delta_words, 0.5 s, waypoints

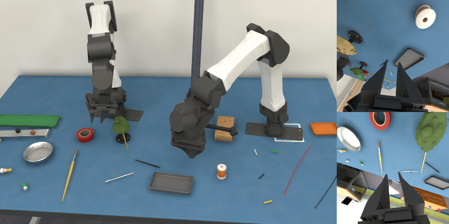R -278 748 951, -21 92 -33, 92 30 26, 28. L 28 809 844, -40 90 15, 1 17 -99, 28. Camera 897, -4 61 79, 100 6 0

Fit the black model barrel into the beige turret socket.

R right 0 L left 104 down 16 away 15 tipnear 11 cw 25 tipright 8
